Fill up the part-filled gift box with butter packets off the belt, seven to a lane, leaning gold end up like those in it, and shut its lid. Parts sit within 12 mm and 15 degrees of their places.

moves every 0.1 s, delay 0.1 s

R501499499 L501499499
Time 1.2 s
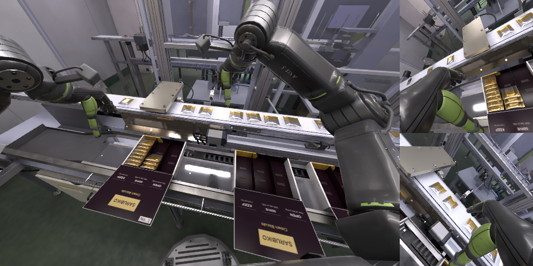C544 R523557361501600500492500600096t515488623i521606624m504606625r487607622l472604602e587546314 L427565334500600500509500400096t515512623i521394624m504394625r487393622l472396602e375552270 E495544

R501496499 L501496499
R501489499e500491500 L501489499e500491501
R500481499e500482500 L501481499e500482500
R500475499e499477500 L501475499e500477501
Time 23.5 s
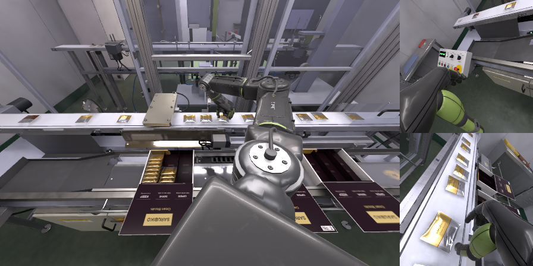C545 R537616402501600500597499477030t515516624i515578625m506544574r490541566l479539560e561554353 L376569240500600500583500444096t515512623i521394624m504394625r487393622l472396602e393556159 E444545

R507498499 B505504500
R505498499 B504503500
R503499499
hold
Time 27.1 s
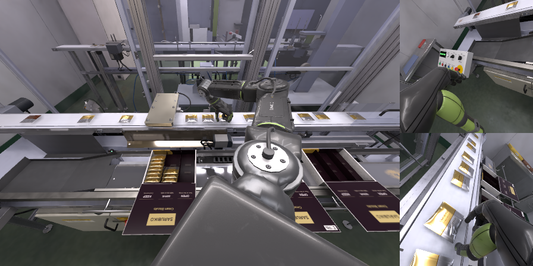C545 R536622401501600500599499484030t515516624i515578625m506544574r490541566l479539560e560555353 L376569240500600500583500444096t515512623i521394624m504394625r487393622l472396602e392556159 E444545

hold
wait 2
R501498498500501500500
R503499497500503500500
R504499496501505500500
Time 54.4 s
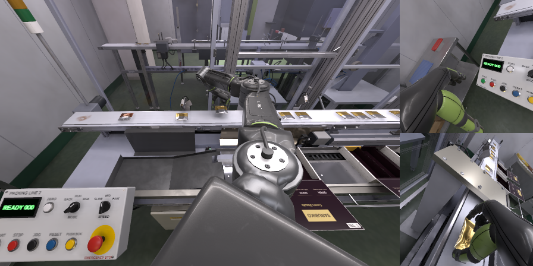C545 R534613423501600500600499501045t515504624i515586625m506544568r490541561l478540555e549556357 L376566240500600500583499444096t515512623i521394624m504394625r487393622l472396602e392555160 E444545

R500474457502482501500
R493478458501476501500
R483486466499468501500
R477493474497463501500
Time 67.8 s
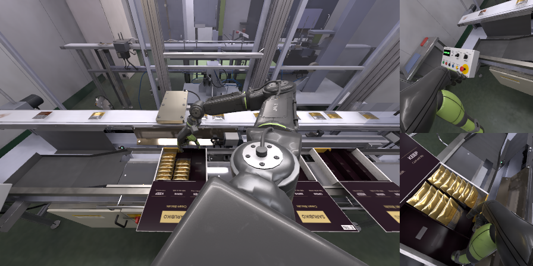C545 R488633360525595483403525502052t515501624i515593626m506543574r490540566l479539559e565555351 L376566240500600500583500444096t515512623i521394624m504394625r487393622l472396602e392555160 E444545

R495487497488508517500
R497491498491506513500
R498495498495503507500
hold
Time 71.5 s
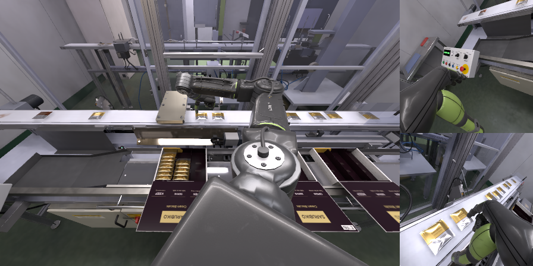C545 R509601402500598519589491545055t514499624i515595626m506543574r490540566l479539559e556556355 L376566240500600500583500444096t515512623i521394624m504394625r487393622l472396602e391555160 E444545

B517511500
B522515500
B527519500
B533522500
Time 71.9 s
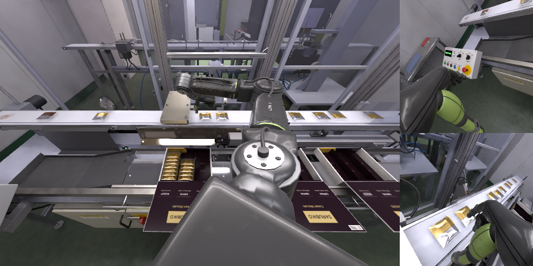C545 R508601402500598519589491546055t514499624i515595626m506543574r490540566l479539559e555556355 L375566240500600500583500444096t515512623i521394624m504394625r487393622l472396602e391555160 E444545

B537525499
B541528499
B546530500
B550533500
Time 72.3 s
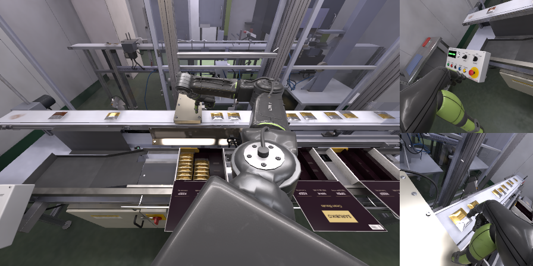C545 R508601402500598519589491546055t514499624i515595626m506543574r490540566l479539559e555556355 L375566240500600500583500444096t515512623i521394624m504394625r487393622l472396602e391555160 E444545

B552535500
B555537499
B557538500
B559540500
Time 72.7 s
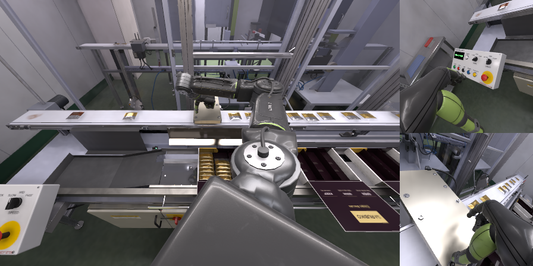C545 R508601402500598519589491545055t514499624i515595626m506543574r490540566l479539559e556556355 L375566240500600500583500444096t515512623i521394624m504394625r487393622l472396602e391555160 E444545

B559540500
B560540499
B560540499
B560540499
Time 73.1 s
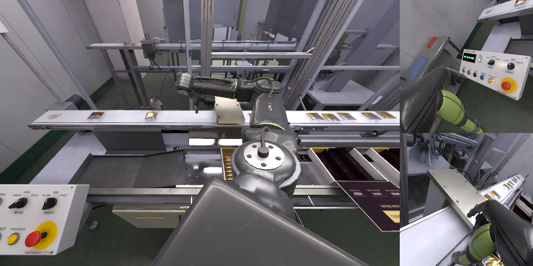C545 R509601402500598519589491545055t514499624i515595626m506543574r490540566l479539559e556556355 L376566240500600500583500444096t515512623i521394624m504394625r487393622l472396602e392555160 E444545

B559539500
B557539500
B555537500
B552535499
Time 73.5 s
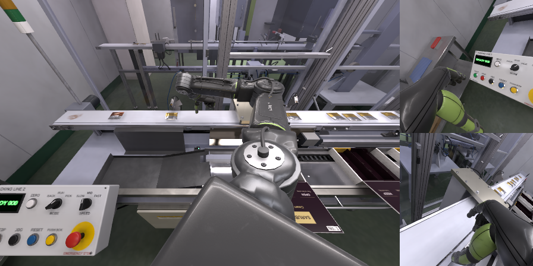C545 R509601402500598519589491545055t514499624i515595626m506543574r490540566l479539559e556556354 L376566240500600500583499444096t515512623i521394624m504394625r487393622l472396602e392555160 E444545

B549533499
B545530500
B541527500
B536525500
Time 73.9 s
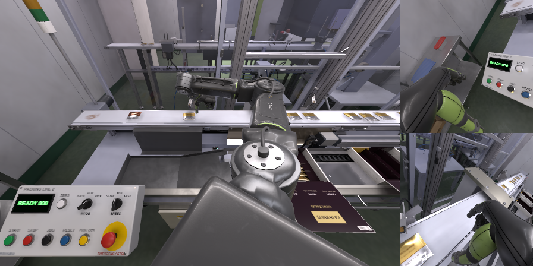C545 R509601402501598519589491545055t514499624i515595626m506543574r490540566l479539559e557556355 L376566240501600500583499444096t515512623i521394624m504394625r487393622l472396602e392555160 E444545

B532522500
B527518500
B522514499
B516511500
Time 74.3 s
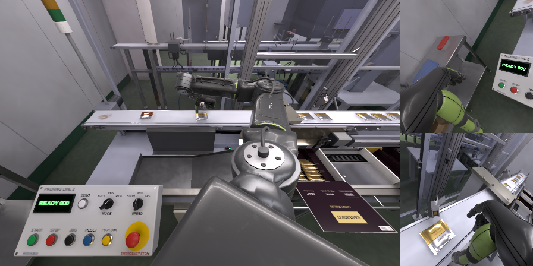C545 R509601402501598519589491545055t514499624i515595626m506543574r490540566l479539559e555556355 L376566240500600500583500444096t515512623i521394624m504394625r487393622l472396602e391555160 E444545

B510507500
B504503500
hold
hold
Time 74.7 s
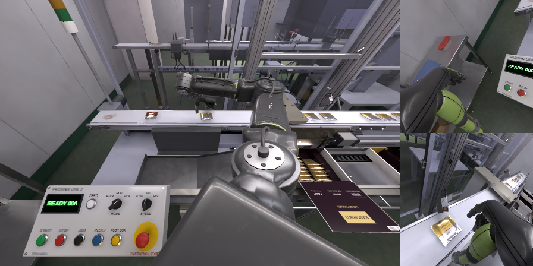C545 R509601402501598519589491545055t514499624i515595626m506543574r490540566l479539559e557556354 L376566240501600500583499444096t515512623i521394624m504394625r487393622l472396602e393555160 E444545

hold
hold
hold
hold
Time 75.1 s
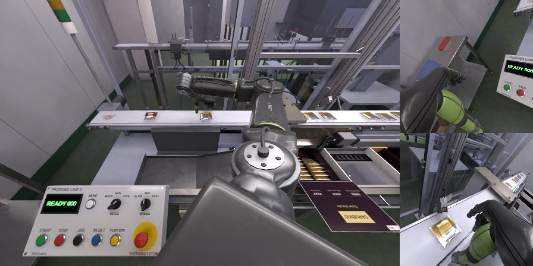C545 R508601402500598519589491546055t514499624i515595626m506543574r490540566l479539559e556556355 L376566240500600500583500444096t515512623i521394624m504394625r487393622l472396602e391555160 E444545

hold
hold
hold
R502504498497506501500
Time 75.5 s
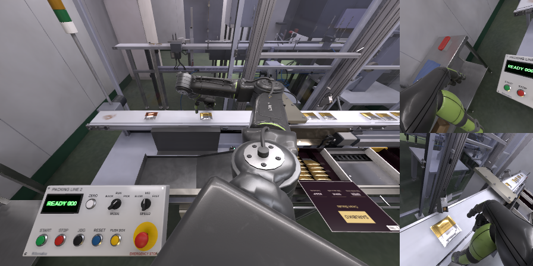C545 R509601402500598519589491545055t514499624i515595626m506543574r490540566l479539559e556556355 L376566240500600500583500444096t515512623i521394624m504394625r487393622l472396602e392555160 E444545

R504510498493513501500e489498504 Le499500500
R506519499489521502500e483496507
R507525500487526503500e479499507
R506527503491523502500
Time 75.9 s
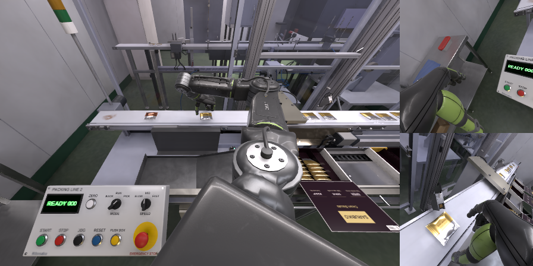C545 R510607402501600509596496529055t514499624i515595626m506543574r490540566l479539559e552555356 L376566240500600500583500444096t515512623i521394624m504394625r487393622l472396602e392555160 E444545

R503525505496516500500
R502514503499508499500
R501503500
hold
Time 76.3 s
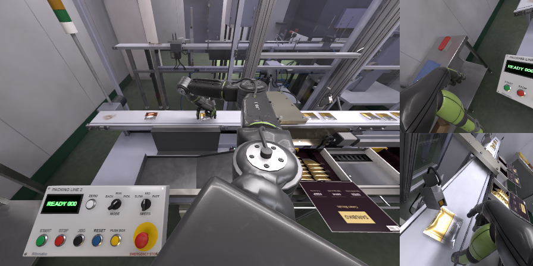C545 R512617403501600500600499504055t514499624i515595626m506543574r490540566l479539559e545558358 L376566240500600500583500444096t515512623i521394624m504394625r487393622l472396602e392555160 E444545

hold
R500499499
hold
R499499499
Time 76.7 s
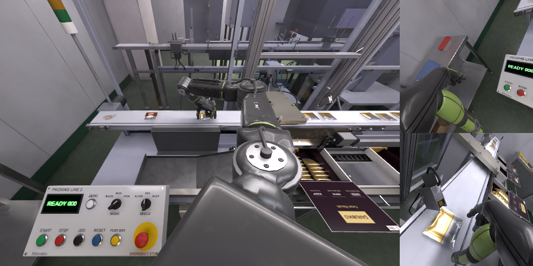C545 R512617403501600500600499504055t514499624i515595626m506543574r490540566l479539559e545558358 L376566240500600500583500444096t515512623i521394624m504394625r487393622l472396602e392555160 E444545

hold
hold
hold
R500499510500500501500
R500500520
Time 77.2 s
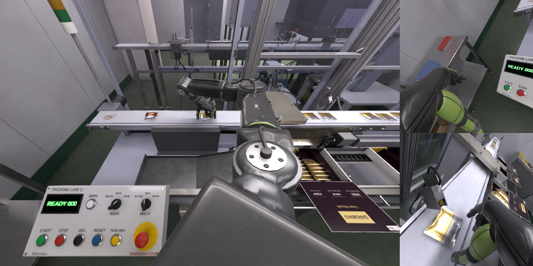C545 R511617403501600500600499504055t514499624i515595626m506543574r490540566l479539559e545558358 L376566240500600500583500444096t515512623i521394624m504394625r487393622l472396602e392555160 E444545

R499501523
R499501521500501500500t500502500
R500502513t500506501i500496501m500500499r500500499l500500499
R500504504t500504500i500496500m500500501r500500501l501500500
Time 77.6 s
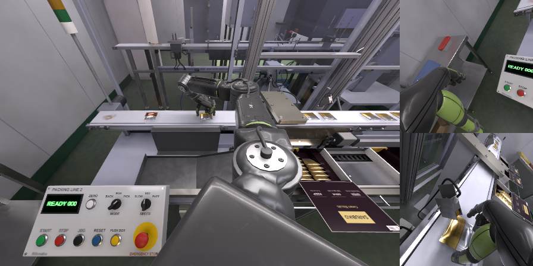C545 R511618413500600500600500503055t514499624i515595626m506543574r490540566l479539559e538559359 L376566240500600500583500444096t515512623i521394624m504394625r487393622l472396602e392555160 E444545

R501504499t500504500i500497500m500500499r500500499
R501502498t500503500i500498500m500500498r500501498l500500498
Rt500501500i500501500m500500501r500501500l500500501
Rt500498500i500500499m500500501r500500501l500500501
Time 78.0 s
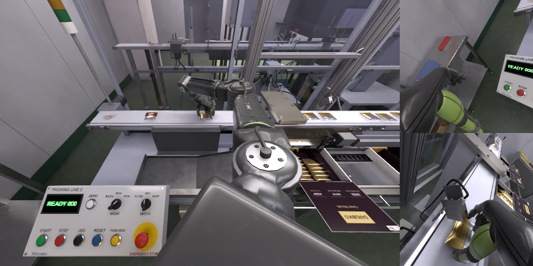C545 R511620414500600500600500503048t515504624i515591626m506543573r490540565l479539559e537560359 L376566240500600500583500444096t515512623i521394624m504394625r487393622l472396602e392555160 E444545

R500499499t501500500i500498499
Rt500505500i500498500m500500499r500499500l500500499
Rt500501500m500500501l501500500
R500501498m500500501
R500502499t500501500i500498500
